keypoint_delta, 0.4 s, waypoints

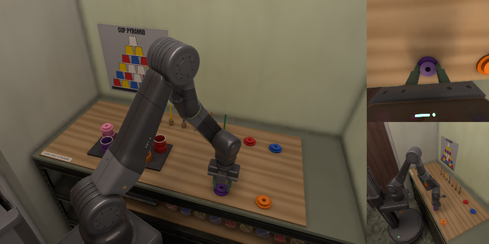R 144 798 640, 0 100 0, 95 0 -32, 41. Base. Camera 826, 0 60 80, 100 1 0

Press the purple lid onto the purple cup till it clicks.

R485469507505499498494500502
